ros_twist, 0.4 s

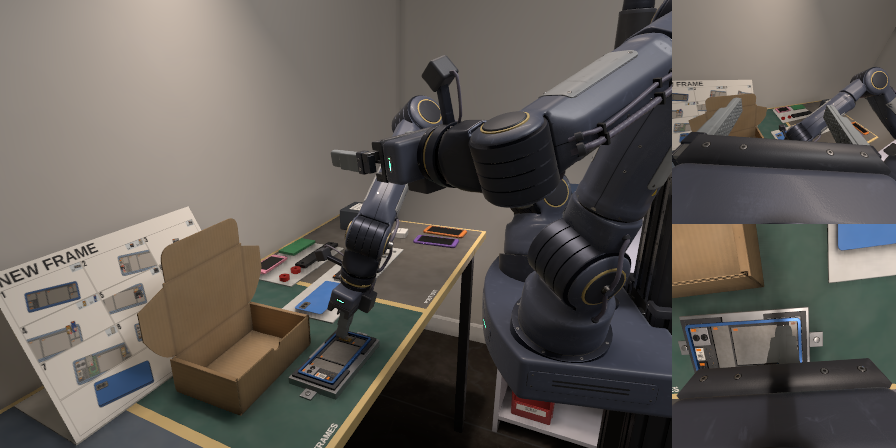R 461 125 38, 27 -6 -96, -24 -97 0, 0. L 349 316 448, 69 -72 -7, -71 -70 10, 110. Camera 243 918 549, 26 -91 -32, -97 -26 -4

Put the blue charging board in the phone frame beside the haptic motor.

right_twist: {linear: {x: 0.007, y: -0.102, z: 0.077}, angular: {x: 0.01, y: 0.11, z: 0.04}}
right_gripper: {position: 0.043}
left_twist: {linear: {x: -0.001, y: -0.001, z: 0.000}, angular: {x: 0.00, y: 0.00, z: 0.00}}
left_gripper: {position: 0.110}
